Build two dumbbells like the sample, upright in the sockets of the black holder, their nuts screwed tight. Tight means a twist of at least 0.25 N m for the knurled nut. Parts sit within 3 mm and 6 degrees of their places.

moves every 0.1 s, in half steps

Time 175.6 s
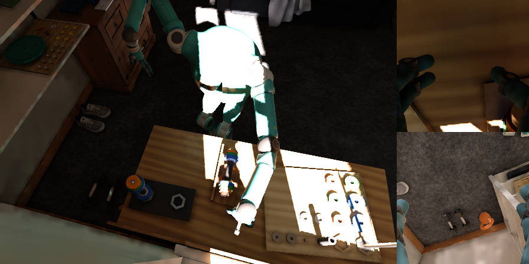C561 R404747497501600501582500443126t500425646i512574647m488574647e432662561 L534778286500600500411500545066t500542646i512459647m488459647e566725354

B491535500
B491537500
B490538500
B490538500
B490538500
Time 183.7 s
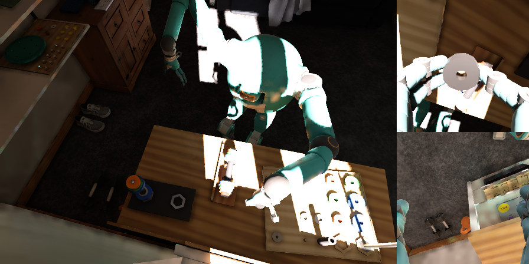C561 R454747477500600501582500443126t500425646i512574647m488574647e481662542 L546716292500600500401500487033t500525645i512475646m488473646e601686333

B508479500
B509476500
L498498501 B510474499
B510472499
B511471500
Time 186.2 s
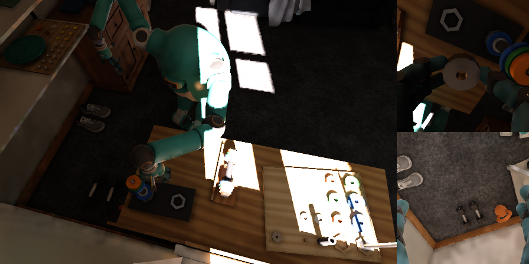C561 R357747503500600501582500442126t500425646i512574647m488574647e384662567 L447716317500600500401500487033t500525645i512475646m488473646e503686358

B511469500
B510471500
B510473500
B510475500
B509477499
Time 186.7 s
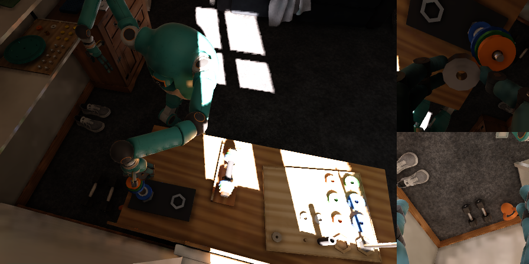C561 R342747507500600501582500442126t500425646i512574647m488574647e368662572 L433716321500600500401500487033t500525645i512475646m488473646e487686362

B507480499
B506482500
B506485500
B505487500
B504489500
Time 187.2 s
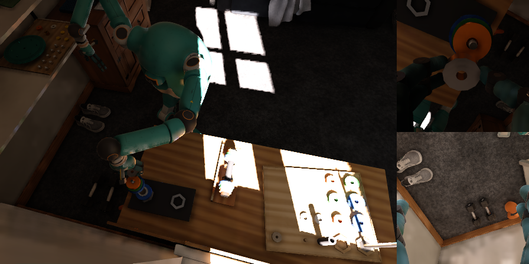C561 R331747510501600501582500442126t500425646i512574647m488574647e359662574 L421716324500600500401500487033t500525645i512475646m488473646e477686364

B503492500
B502495500
hold
hold
hold
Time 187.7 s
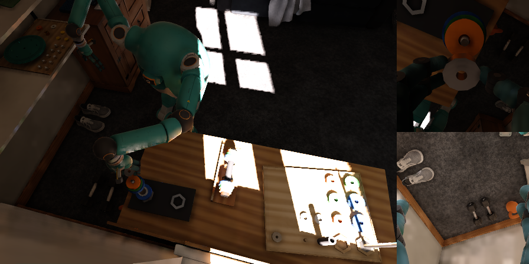C561 R329747511501600501582500442126t500425646i512574647m488574647e356662575 L419716325500600500401500487033t500525645i512475646m488473646e474686365

hold
hold
L500504483
L501508466499500498500e477486506
L499512466e477486506
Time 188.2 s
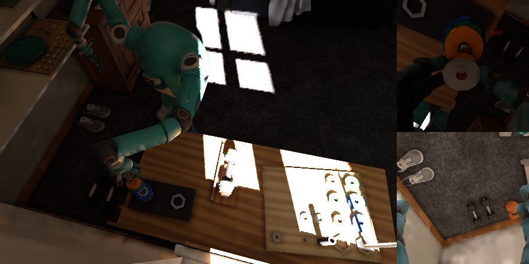C561 R329747511500600501582500442126t500425646i512574647m488574647e356662575 L419717321501600500401501487033t500525645i512475646m488473646e472685366

L498512477e484494503
L500518489
L499514496
L500514500
hold
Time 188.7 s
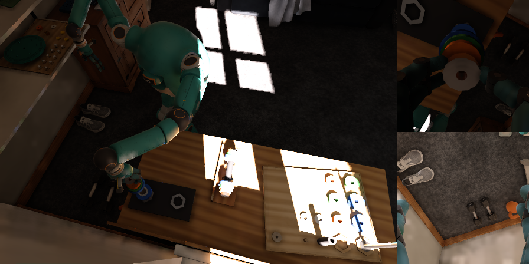C561 R329747511501600501582500442126t500425646i512574647m488574647e356662575 L419721318501600500401501487033t500525645i512475646m488473646e470686366

hold
hold
L500502500
L500504500
L500504500
L500504500
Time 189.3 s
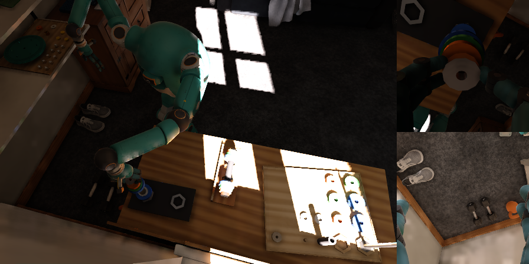C561 R329747511500600501582500442126t500425646i512574647m488574647e356662575 L419722318501600500401501487033t500525645i512475646m488473646e471686366

L500506500
L500498500
hold
hold
hold
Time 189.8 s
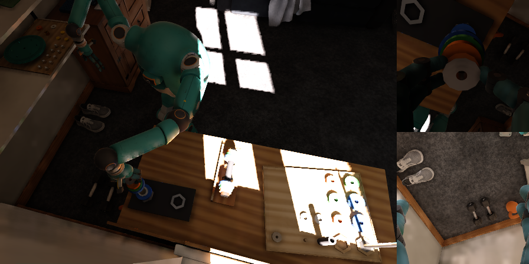C561 R329747511500600501582500442126t500425646i512574647m488574647e356662575 L419722318501600500401501487033t500525645i512475646m488473646e471686366

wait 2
L502500499
L502502499
L500504500
hold
L500502500
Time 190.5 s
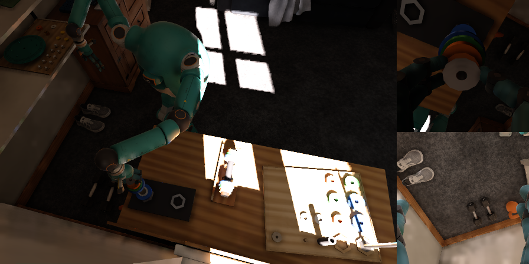C561 R329747511500600501582500442126t500425646i512574647m488574647e356662575 L419722318501600500401501487033t500525645i512475646m488473646e471687366

L500504500
L500504500
L500504500
L500504500
L500504500
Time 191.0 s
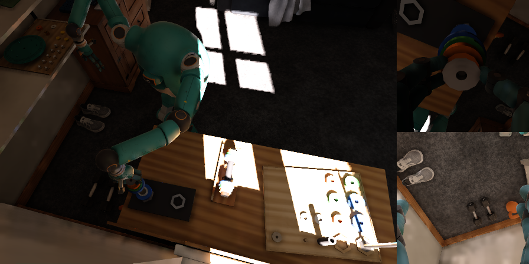C561 R329747511500600501582500442126t500425646i512574647m488574647e356662575 L419724318501600500401501487033t500525645i512475646m488473646e471687365

L500504500
hold
L498504501
hold
L500502500
L500500500
L497500499
L496498501
L499498504
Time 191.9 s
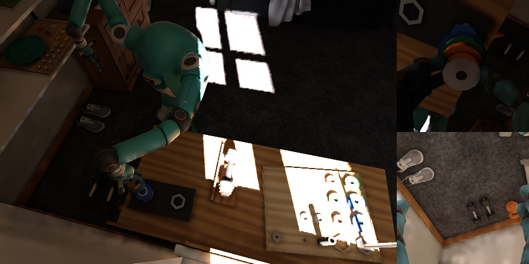C561 R329747511500600501582500442126t500425646i512574647m488574647e356662575 L419724318501600500401501487033t500525645i512475646m488473646e471687366

L501500502
L500502500
hold
L501504502
L499504503
L501502502
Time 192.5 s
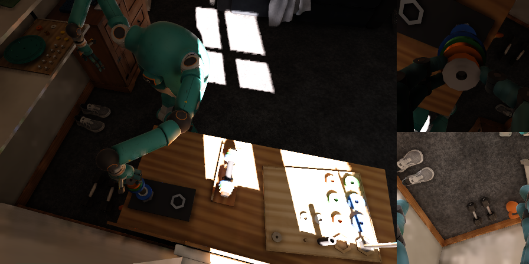C561 R329747511500600501582500442126t500425646i512574647m488574647e356662575 L419724318501600500401501487033t500525645i512475646m488473646e472688365

L502500499
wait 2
L500502500
L500504500
L502504499
L502502499
L501500497
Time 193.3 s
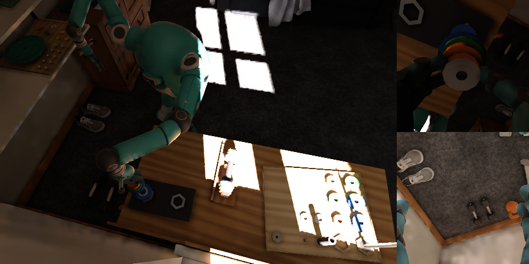C561 R329747511500600501582500442126t500425646i512574647m488574647e356662575 L419724318501600500401501488033t500525645i512475646m488473646e472688365

hold
L501498497
L499498496
hold
L499500498
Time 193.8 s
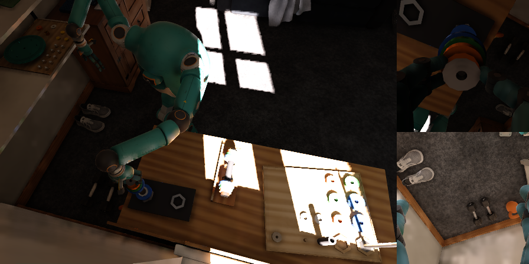C561 R329747511500600501582500442126t500425646i512574647m488574647e356662575 L419724317501600500401501488033t500525645i512475646m488473646e471687366

L502502499
L502504499
L500506500
hold
L501508497
L499506498
